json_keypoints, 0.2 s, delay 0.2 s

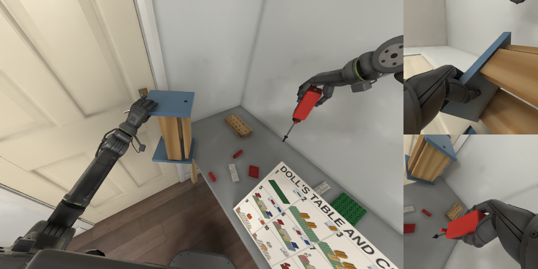R 580 -293 1164, 10 -9 -99, 77 64 2, 37, tips 9 19 104, 27 65 108, 9 72 108, -12 59 104, -23 56 92. L 594 267 1076, 95 -19 -24, -14 42 -90, 11, tips 22 -34 104, 19 -61 108, 3 -54 108, -10 -48 103, -24 -75 92. Base. Camera 135 10 1440, 68 8 -73, 12 -99 0
{"right": {"points": [567.6, -282.3, 1283.2, 558.3, -311.1, 1163.6, 601.9, -274.6, 1165.0], "thumb": [8.6, 19.0, 103.8], "index": [27.3, 64.6, 107.9], "middle": [8.6, 72.4, 108.4], "ring": [-11.8, 58.8, 104.2], "little": [-22.8, 55.7, 92.1]}, "left": {"points": [479.5, 290.2, 1104.4, 591.7, 273.9, 1062.2, 596.0, 261.1, 1089.9], "thumb": [22.4, -34.3, 103.8], "index": [18.5, -60.8, 107.9], "middle": [2.6, -54.5, 107.8], "ring": [-10.3, -48.3, 102.7], "little": [-24.2, -75.5, 91.6]}, "base": [0.0, 0.0, 0.000]}

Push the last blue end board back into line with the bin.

{"right": {"points": [566.5, -282.6, 1284.4, 563.3, -306.4, 1164.9, 595.4, -279.5, 1166.1], "thumb": [13.6, 50.6, 91.8], "index": [24.6, 54.2, 107.0], "middle": [5.7, 49.5, 102.5], "ring": [-11.5, 56.3, 103.6], "little": [-22.7, 55.6, 92.1]}, "left": {"points": [492.9, 251.0, 1131.8, 604.0, 241.2, 1086.4, 608.4, 231.8, 1103.5], "thumb": [20.9, -64.0, 86.6], "index": [18.2, -50.9, 106.2], "middle": [3.2, -46.8, 105.1], "ring": [-9.8, -44.1, 101.2], "little": [-24.3, -77.3, 91.0]}, "base": [-0.1, -0.1, 0.000]}
